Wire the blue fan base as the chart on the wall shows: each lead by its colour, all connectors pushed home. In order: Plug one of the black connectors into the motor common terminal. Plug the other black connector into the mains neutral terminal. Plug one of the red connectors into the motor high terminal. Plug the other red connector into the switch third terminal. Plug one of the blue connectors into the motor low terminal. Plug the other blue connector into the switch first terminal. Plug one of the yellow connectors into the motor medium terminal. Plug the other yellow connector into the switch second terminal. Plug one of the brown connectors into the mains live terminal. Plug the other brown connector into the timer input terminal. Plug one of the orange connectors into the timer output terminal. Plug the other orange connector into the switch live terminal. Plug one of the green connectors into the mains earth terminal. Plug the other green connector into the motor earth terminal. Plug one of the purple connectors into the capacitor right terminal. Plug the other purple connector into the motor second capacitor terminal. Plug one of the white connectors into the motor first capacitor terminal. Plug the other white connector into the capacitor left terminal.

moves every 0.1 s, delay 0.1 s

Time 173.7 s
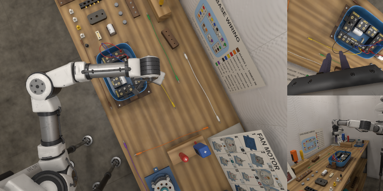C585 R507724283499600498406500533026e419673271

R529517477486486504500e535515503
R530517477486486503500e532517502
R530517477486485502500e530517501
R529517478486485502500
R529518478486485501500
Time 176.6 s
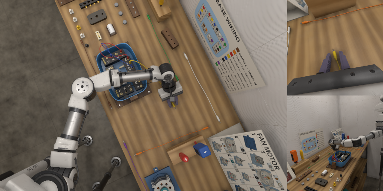C585 R537770258523578442407500463026e437714271

R500502499500500500474
hold
hold
hold
hold
hold
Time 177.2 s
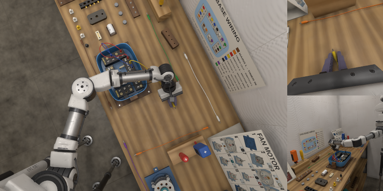C585 R537770258524578442407500462009e437714272

R501502500
hold
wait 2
R501494500
R500483500
R500468500501500500500
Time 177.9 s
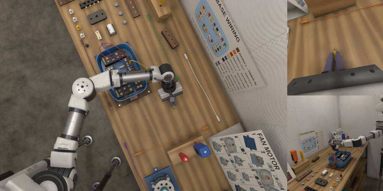C585 R537769258523578442407500463008e437714272

R500457500502500501500e500473504
R500450500504500502500
R500447501505500502500
R496447503507500503500
R491449508509500504500e497458500
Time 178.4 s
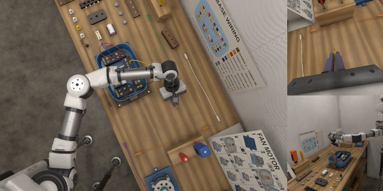C585 R537749258522581446407500462008e436701273

R482456516512500505500
R474464524514500505500
R466475531516499506500
R462485534517499507500e476468497
R460491535518499508500e476471496
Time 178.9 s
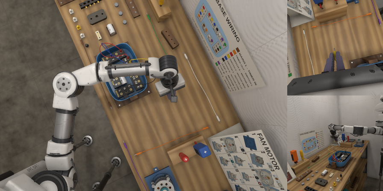C585 R527729267515592465408500462008e430682273

R460493535518500508500e476471494
R461494536518499508500e477474493
R460494536518499508500e477475492
R460495536518499508500e477487495
R460494536518499508500e477493496
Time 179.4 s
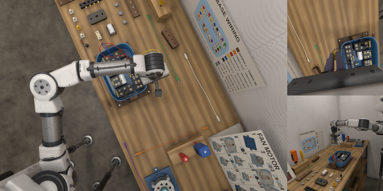C585 R505725286501600498408500460008e416667269

R460494536518499508500e477495496
R460494535518499508500e477500497
R460494535518499508500e477499496
R460495536517499508500e478495494
R460494536516499508500
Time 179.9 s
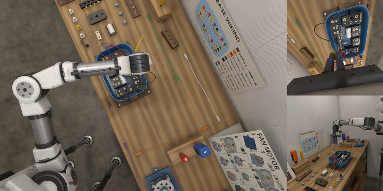C585 R485722304487595528409500459008e404666267

R460497535514499507500e477504496
R462507534512500506500e476512498
R465519531511500505500
R474534523509499504500
R485543513507499503500
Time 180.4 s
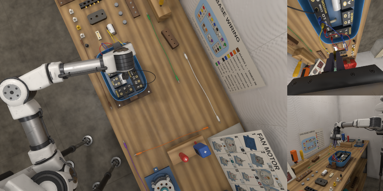C585 R467724319478586547409500458008e395668266

R494546506504500502500e500519505
R499541502503500501500e503516505
R500530500e503513504
R500520499e501511503
R499510500e500505501
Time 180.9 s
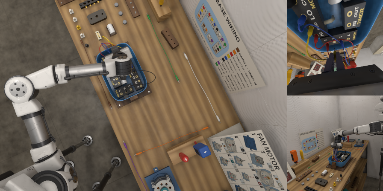C585 R464743323475581553410500457008e394677268

R500503500
hold
hold
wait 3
R499503499
R498505499
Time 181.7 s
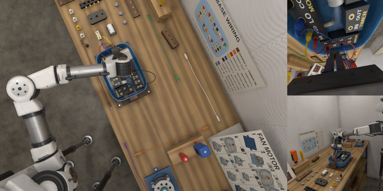C585 R463746323475581553410500457008e394678268

R498507499
R499507500
R500508500
R500508500
hold
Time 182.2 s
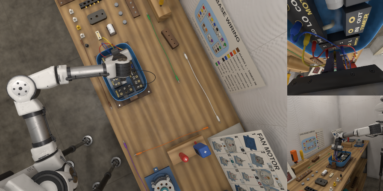C585 R463749322475581553410500457008e394680269

R500503500
hold
hold
hold
R500507500
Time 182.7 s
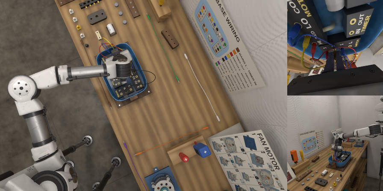C585 R463750322475581553410500457008e394681269

R500513500
R500516500
R500518500e500505501
R500515500499501500500e502503501
R499513500e501505501
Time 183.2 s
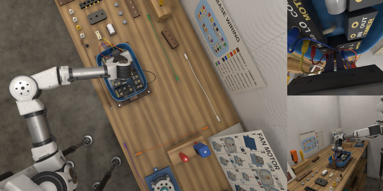C585 R463752322475580555410501457008e394682269

R499507500e499503500
R499501500
R499499500
hold
hold
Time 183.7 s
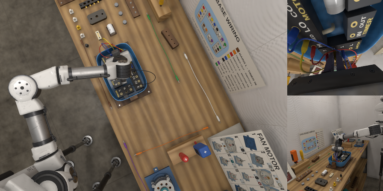C585 R463752322476581554409500458008e394682269

R500499500500500500510
R500500500500500500508
hold
hold
hold
hold
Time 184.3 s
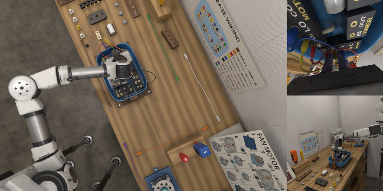C585 R463752322476581553409500458016e394682269

hold
R502495496
R503487491
R504474486
R504464484499500500500e499479495
R502456483496499499500e495474492
